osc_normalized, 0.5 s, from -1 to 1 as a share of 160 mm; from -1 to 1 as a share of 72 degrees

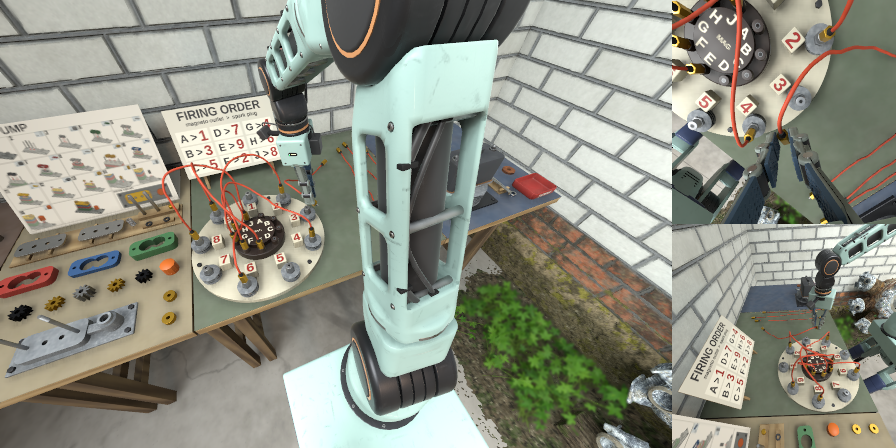R 458 -13 151, -5 -8 -100, 88 -47 0, 16. Base. Camera -9 106 588, 60 -25 -76, -38 -92 0

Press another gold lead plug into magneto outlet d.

[0.052, 0.349, -0.082, 0.334, -0.101, 0.267, 1.00, 0.000, 0.000, 0.000]
